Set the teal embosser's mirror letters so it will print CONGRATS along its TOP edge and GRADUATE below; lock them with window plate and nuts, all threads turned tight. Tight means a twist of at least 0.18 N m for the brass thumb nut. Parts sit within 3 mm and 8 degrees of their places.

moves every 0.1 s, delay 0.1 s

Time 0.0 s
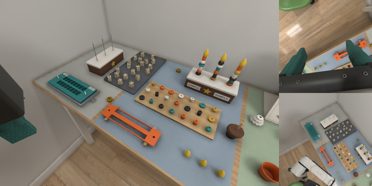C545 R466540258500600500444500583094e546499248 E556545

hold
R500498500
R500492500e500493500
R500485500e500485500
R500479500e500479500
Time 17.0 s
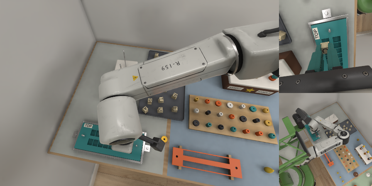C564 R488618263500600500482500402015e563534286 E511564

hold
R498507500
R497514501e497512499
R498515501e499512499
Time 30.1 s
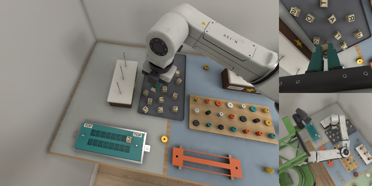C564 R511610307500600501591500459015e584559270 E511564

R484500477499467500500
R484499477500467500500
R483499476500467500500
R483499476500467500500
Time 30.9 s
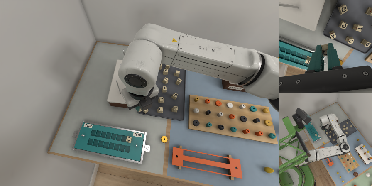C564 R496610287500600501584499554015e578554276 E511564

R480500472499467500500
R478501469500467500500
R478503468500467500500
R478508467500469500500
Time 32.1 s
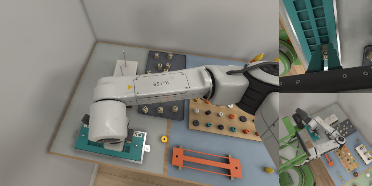C564 R481624264500600500518500598015e562558280 E511564

hold
R500501500
R501503500500500501500
R501503500
R500503500
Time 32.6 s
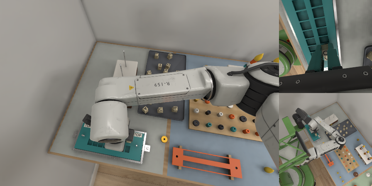C564 R482625264499600500518500598015e563558280 E511564

R499503499
R500503500
hold
hold
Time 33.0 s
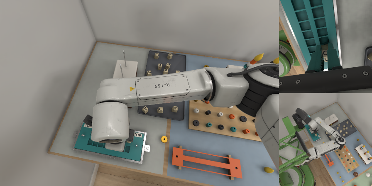C564 R482627264499600500518500598015e563559279 E511564

hold
R500502500e500503499
R500503500500500500510e500505498
R500502500500500500509
hold
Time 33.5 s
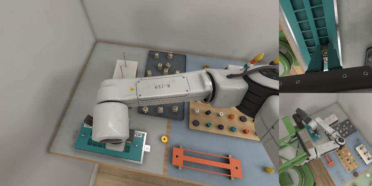C564 R482627264499600500518500598015e563560279 E511564

hold
hold
hold
hold
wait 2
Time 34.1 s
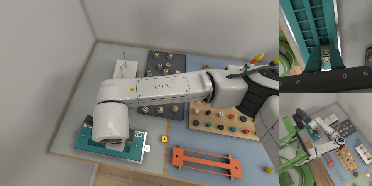C564 R482627264499600500518500598024e563560279 E511564

hold
R500489500500502500500
R501477502500506500497
R506472509500517500500
R511475517500527500500
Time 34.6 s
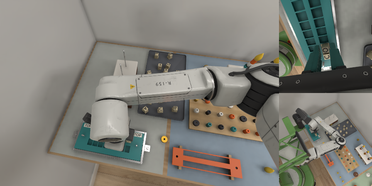C564 R482621265499600500525500597024e565557280 E511564

R514481522500532500500
R515488524500534499500
R515494524500535499500e515507492
R514497524500534500500
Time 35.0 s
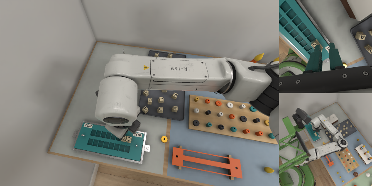C564 R488614275499600500567500574021e572557277 E511564

R514498522500534500500
R513499521500534500500
R512499520500534500500
R512500520500534499500
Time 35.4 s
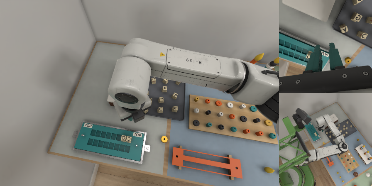C564 R494613284499600500595501532021e576560274 E511564

R512500519500534499500
R512500519500534500500e505510492
R512499519501534500500e504511492
R512500519501534500500e506501496
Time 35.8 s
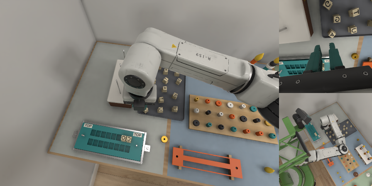C564 R499613293500600500598500482021e578564271 E511564

R512500519500534500500e506492501
R511500519500534500500
R511499519500534500500
R512499518500534500500
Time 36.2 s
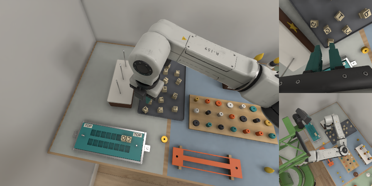C564 R504613301500600500577500436021e580563270 E511564

R512500519500534500500
R512500520500534500500
R512500520500534500500
R513499521500534500500
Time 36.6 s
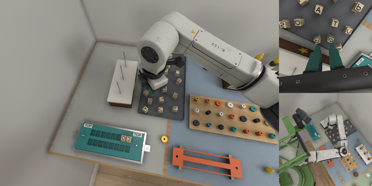C564 R509613309500600500536500407021e581565269 E511564

R514500522500534500500
R514500523500534500500
R515500524500534500500
R516499527501534499500
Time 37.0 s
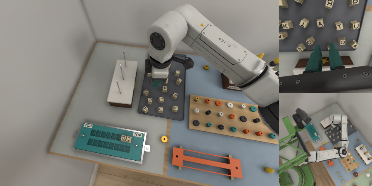C564 R515613319500600499486499401021e580566269 E511564

R519499531501533499500
R522500536500530500500
R526504543500519500500
R529508547
